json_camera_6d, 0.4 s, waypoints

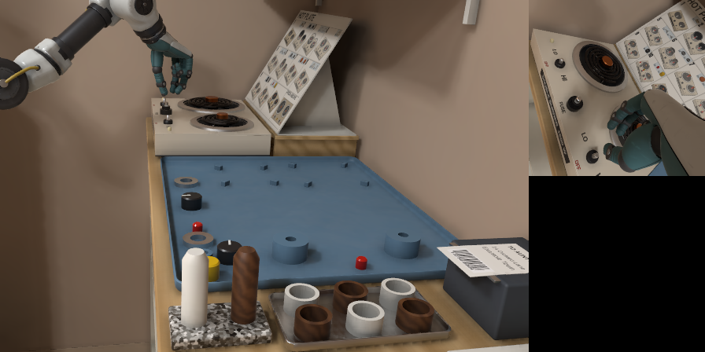R -220 -204 1280, -2 94 34, 61 -25 75, 18, tips 15 30 125, 24 64 126, 6 63 125, -10 41 66, -21 39 60. Base. Camera 369, 6 -95 -32
{"arm": {"position": [-0.220, -0.204, 1.280], "rotation": [-0.789, -0.228, 0.571, 0.614, -0.254, 0.747], "gripper": 0.018, "thumb": [0.015, 0.030, 0.125], "index": [0.024, 0.064, 0.126], "middle": [0.006, 0.063, 0.125], "ring": [-0.010, 0.041, 0.066], "little": [-0.021, 0.039, 0.060]}, "base": [0.000, 0.000, 0.000]}

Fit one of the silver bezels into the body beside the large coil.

{"arm": {"position": [-0.215, -0.198, 1.259], "rotation": [-0.810, -0.224, 0.541, 0.585, -0.261, 0.768], "gripper": 0.019, "thumb": [0.015, 0.030, 0.125], "index": [0.024, 0.064, 0.126], "middle": [0.006, 0.064, 0.125], "ring": [-0.010, 0.040, 0.066], "little": [-0.021, 0.039, 0.059]}, "base": [0.000, 0.000, 0.000]}
